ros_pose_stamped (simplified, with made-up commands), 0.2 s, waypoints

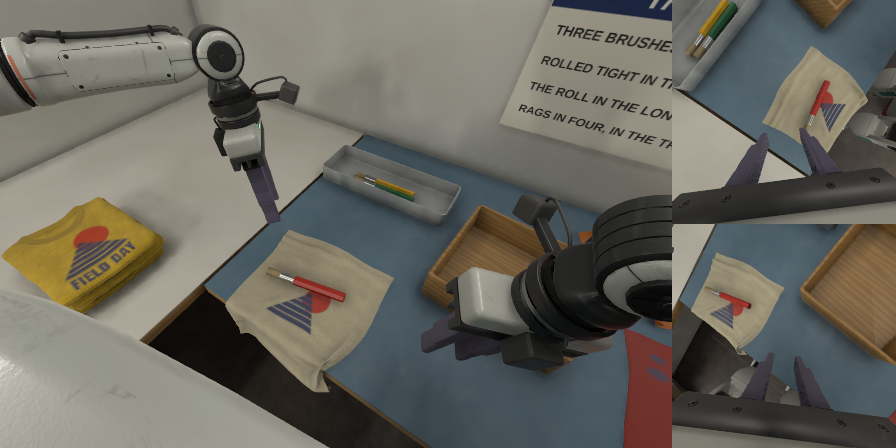R 335 -36 122, 4 25 -97, 29 -93 -23, 37. L 457 315 127, -3 -17 -98, -80 -59 12, 57. Base. Head 25 48. Camera 141 33 524, 61 28 -74, 42 -91 0
right_pose: {position: {x: 0.3355, y: -0.0362, z: 0.1225}, orientation: {x: -0.981, y: -0.145, z: -0.038, w: 0.124}}
right_gripper: {position: 0.0372}
left_pose: {position: {x: 0.4571, y: 0.3154, z: 0.1273}, orientation: {x: 0.891, y: -0.446, z: 0.027, w: 0.083}}
left_gripper: {position: 0.0571}
base: {forward: 0.0000, left: 0.0000, turn_left: 0.000}
head: {pan: 0.438, tilt: 0.838}

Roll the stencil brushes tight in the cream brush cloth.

right_pose: {position: {x: 0.3422, y: -0.0164, z: 0.1214}, orientation: {x: -0.971, y: -0.196, z: -0.064, w: 0.122}}
left_pose: {position: {x: 0.4626, y: 0.3148, z: 0.1293}, orientation: {x: 0.876, y: -0.475, z: 0.042, w: 0.076}}
base: {forward: 0.0000, left: 0.0001, turn_left: 0.000}
head: {pan: 0.441, tilt: 0.837}
